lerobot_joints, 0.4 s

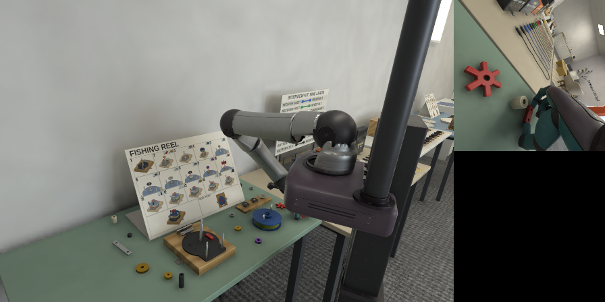R joints 15 99 -39 101 48 5 41, 135 -351 -3, -32 14 -94, -42 -91 0, 19, tips 17 22 106, 17 69 107, 6 43 70, -10 40 62, -21 39 56. Torso joints 940. Base. Camera 17 857 732, 36 -86 -35, -91 -41 6
{"j1.pos": 15.5, "j2.pos": 98.9, "j3.pos": -38.9, "j4.pos": 100.8, "j5.pos": 48.3, "j6.pos": 5.5, "j7.pos": 41.4, "grip.pos": 20, "thumb_x.pos": 17.0, "thumb_y.pos": 22.5, "thumb_z.pos": 106.0, "index_x.pos": 17.2, "index_y.pos": 69.2, "index_z.pos": 106.7, "middle_x.pos": 6.5, "middle_y.pos": 43.3, "middle_z.pos": 70.1, "ring_x.pos": -9.5, "ring_y.pos": 39.8, "ring_z.pos": 62.0, "little_x.pos": -20.5, "little_y.pos": 39.1, "little_z.pos": 56.0, "t1.pos": 939.7, "forward.pos": 0.0, "left.pos": 0.0, "turn_left.pos": 0.0}

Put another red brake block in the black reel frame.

{"j1.pos": 16.0, "j2.pos": 96.3, "j3.pos": -37.6, "j4.pos": 103.1, "j5.pos": 47.2, "j6.pos": 2.9, "j7.pos": 39.7, "grip.pos": 4, "thumb_x.pos": 17.0, "thumb_y.pos": 26.7, "thumb_z.pos": 105.2, "index_x.pos": 18.1, "index_y.pos": 64.3, "index_z.pos": 105.9, "middle_x.pos": 6.5, "middle_y.pos": 43.3, "middle_z.pos": 66.0, "ring_x.pos": -9.5, "ring_y.pos": 39.8, "ring_z.pos": 58.0, "little_x.pos": -20.5, "little_y.pos": 39.6, "little_z.pos": 53.0, "t1.pos": 939.7, "forward.pos": 0.0, "left.pos": 0.0, "turn_left.pos": 0.0}
